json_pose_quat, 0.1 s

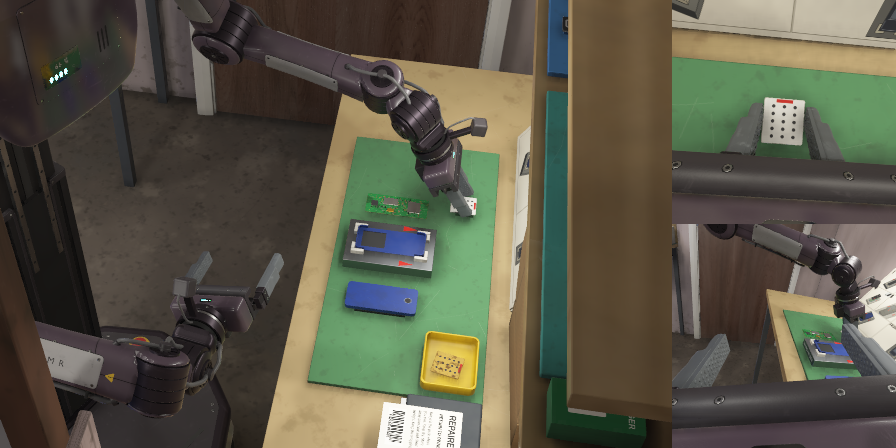R 382 26 176, -28 96 -7, 90 29 32, 110. L 528 466 31, 44 22 -87, 45 -89 0, 40. Base. Camera 1054 -736 1369, -37 56 -74, 82 58 3
{"right": {"position": [0.382, 0.026, 0.176], "rotation": [0.473, -0.338, -0.649, -0.491], "gripper": 0.110}, "left": {"position": [0.528, 0.466, 0.031], "rotation": [0.059, -0.940, -0.223, -0.250], "gripper": 0.040}, "base": [0.000, 0.000, 0.000]}

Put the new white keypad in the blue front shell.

{"right": {"rotation": [0.473, -0.338, -0.648, -0.491]}, "left": {"position": [0.529, 0.465, 0.032], "gripper": 0.036}}
